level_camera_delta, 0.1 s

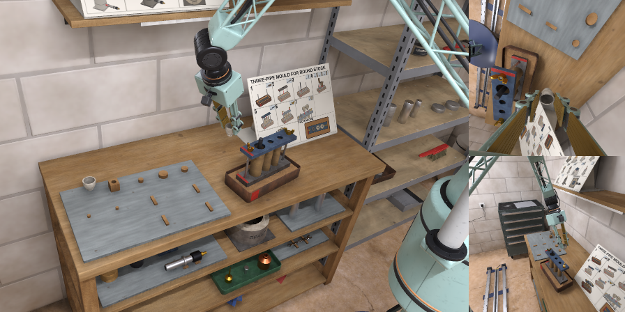R 73 748 1185, 26 90 35, -77 -2 64, 39. Camera 947, 7 59 80, 99 -11 0

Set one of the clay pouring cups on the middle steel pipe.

R553480496500508497462
